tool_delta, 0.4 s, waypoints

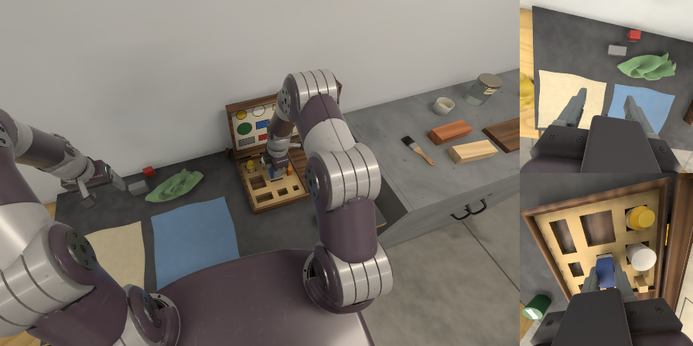R 58 763 498, 0 100 0, -32 0 95, 29. L -435 619 341, -6 98 17, 94 1 33, 70. Base. Head -14 57. Camera 835, 0 84 54, 100 0 0

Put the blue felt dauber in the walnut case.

R498499502500500500495 B500500500
